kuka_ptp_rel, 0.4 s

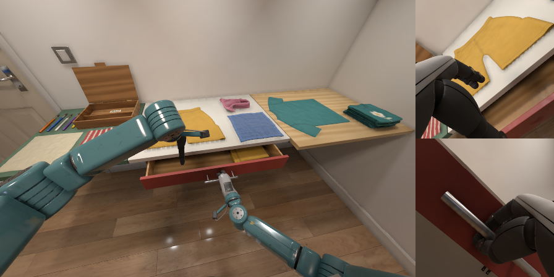R joints 13 18 -40 84 -82 -37 106, 546 -159 15, 71 -1 -71, 71 -1 71, 0, tips 14 49 121, 22 52 124, 4 46 121. L joints 81 12 -68 101 36 -101 72, 539 4 271, 0 0 -100, -100 0 0, 96, tips 15 12 123, 21 -106 124, 4 -106 125. Torso joints 242. Base. Head -12 42. Camera 176 -18 635, 73 -16 -67, -21 -98 0

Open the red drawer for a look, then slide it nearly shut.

R: PTP_REL {A1 5.14, A2 -2.05, A3 0.47, A4 -6.19, A5 0.18, A6 2.33, A7 1.14}
L: PTP_REL {A1 0.00, A2 0.02, A3 0.00, A4 0.05, A5 0.00, A6 -0.02, A7 0.02}
